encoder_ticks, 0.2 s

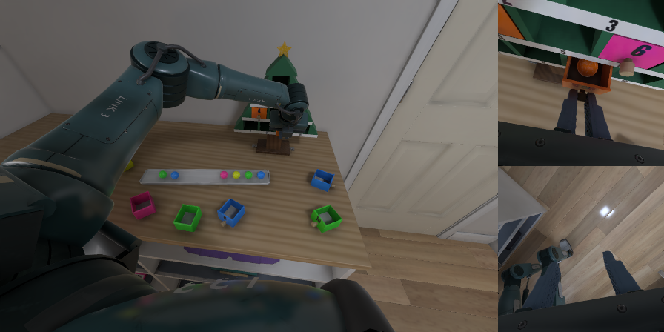R joints 19 125 -41 134 104 -56 36, 248 -420 118, -1 0 -100, -26 -97 1, 60. L joints 103 20 -119 72 -104 61 -102, 661 166 120, 50 17 -85, 32 -95 0, 12. Torso joints 404. Base. Head 26 43. Camera 104 36 487, 66 32 -68, 44 -90 0
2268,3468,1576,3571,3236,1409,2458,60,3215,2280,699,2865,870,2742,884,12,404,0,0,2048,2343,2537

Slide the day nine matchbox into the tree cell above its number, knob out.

2269,3468,1576,3571,3236,1409,2457,60,3193,2258,710,2783,890,2730,824,8,404,0,0,2048,2343,2537
